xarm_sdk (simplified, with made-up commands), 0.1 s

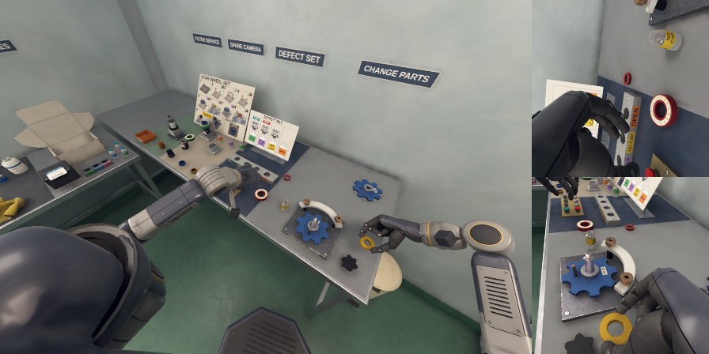R 421 -200 984, -32 42 -85, 79 61 0, 22, tips 15 20 124, 15 69 126, 6 45 62, -10 43 56, -22 42 51. L 512 237 990, 42 38 -82, -67 74 0, 35, tips 15 -22 125, 24 -72 125, 7 -72 125, -10 -40 66, -21 -39 60. Base. Camera 109 25 1511, 65 21 -73, 31 -95 0
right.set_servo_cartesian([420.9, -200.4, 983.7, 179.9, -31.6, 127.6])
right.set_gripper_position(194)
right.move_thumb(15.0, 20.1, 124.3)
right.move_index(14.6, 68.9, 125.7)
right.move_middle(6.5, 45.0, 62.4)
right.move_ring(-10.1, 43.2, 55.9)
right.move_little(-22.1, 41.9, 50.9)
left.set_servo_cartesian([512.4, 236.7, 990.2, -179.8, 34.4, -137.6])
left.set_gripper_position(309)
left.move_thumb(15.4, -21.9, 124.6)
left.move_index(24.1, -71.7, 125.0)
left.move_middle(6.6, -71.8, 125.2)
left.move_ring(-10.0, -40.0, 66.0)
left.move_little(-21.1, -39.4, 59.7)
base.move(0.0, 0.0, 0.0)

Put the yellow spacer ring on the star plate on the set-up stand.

right.set_servo_cartesian([421.5, -198.9, 987.4, 179.9, -31.6, 127.3])
right.set_gripper_position(61)
right.move_thumb(15.9, 30.8, 122.4)
right.move_index(16.5, 57.5, 122.7)
right.move_middle(6.5, 45.1, 62.3)
right.move_ring(-10.2, 42.8, 55.8)
right.move_little(-21.5, 41.1, 50.7)
left.set_servo_cartesian([512.7, 236.9, 989.4, -179.9, 34.5, -137.6])
left.move_thumb(15.3, -22.0, 124.6)
left.move_middle(6.6, -71.9, 125.2)
left.move_ring(-10.1, -39.5, 65.2)
left.move_little(-20.8, -39.4, 59.9)
